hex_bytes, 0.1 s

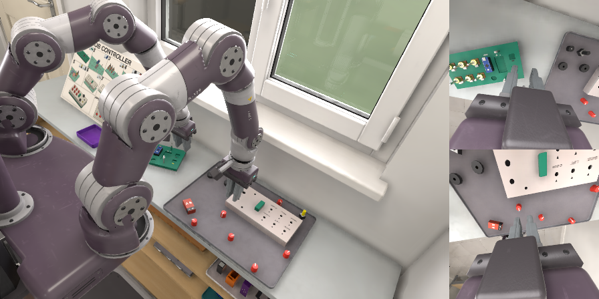R 113 647 593, 0 100 0, 79 0 -61, 14. L -60 667 822, 11 97 20, 84 2 -55, 28. Base. Camera 1507, 8 63 77, 99 -13 0

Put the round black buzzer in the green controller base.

800800800800800800DA787095483B8188557ECB41800800800
